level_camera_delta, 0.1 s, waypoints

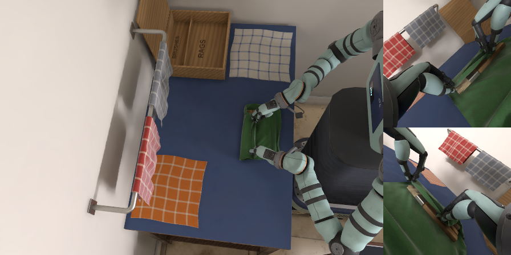R 144 1326 567, -38 90 -22, -89 -42 -17, 0, tips 7 34 105, 15 41 105, 2 45 108. L 126 1325 436, -35 90 27, 86 42 -29, 0, tips 13 -33 105, 19 -44 106, 4 -44 105. Base. Camera 1364, -8 92 38, 100 9 0

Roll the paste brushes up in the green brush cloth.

R499501500500500499500t507521494i502489496m501490495 L502500501500500499501t500490496i499508497m500503499 B500500500
